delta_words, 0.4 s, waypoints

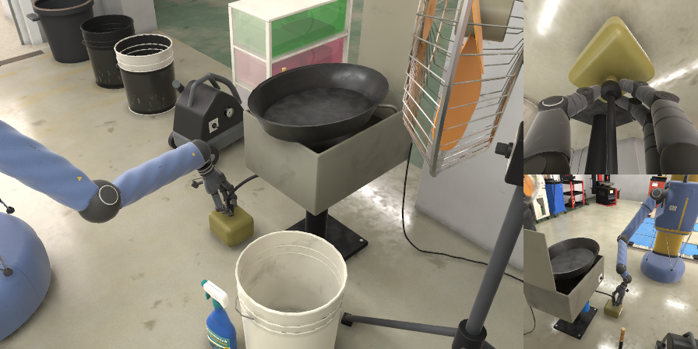R -151 1250 1460, 39 92 -5, 15 -1 99, 24, tips 0 -26 176, 15 22 178, -15 19 177. Camera 1388, -1 60 80, 100 2 0

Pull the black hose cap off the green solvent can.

R left 1 up 10 near 1 tipright 2 close 15t500526489i500479492m500481492
